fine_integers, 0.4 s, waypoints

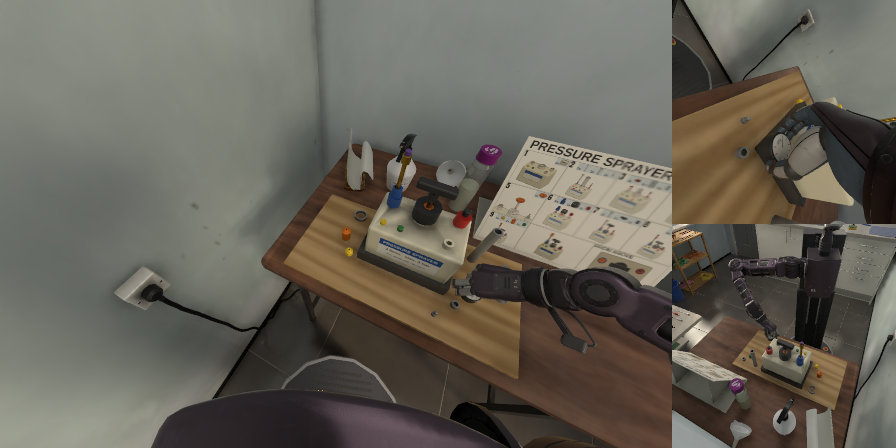R 337 -262 112, 28 -4 -96, 13 99 0, 35, tips 13 15 104, 20 62 105, 6 63 105, -8 34 51, -18 33 46. Base. Camera 123 6 602, 59 8 -80, 12 -99 0
33699,-26179,11198,1839,28546,-253,3521,1266,1492,10423,2030,6246,10500,557,6300,10478,-797,3350,5122,-1782,3332,4642,0,0,0

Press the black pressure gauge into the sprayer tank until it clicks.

36879,-23975,19401,1839,28563,-238,2020,1376,3227,10043,1909,5293,10313,536,5339,10198,-799,3358,4951,-1723,3331,4464,16,-21,-5
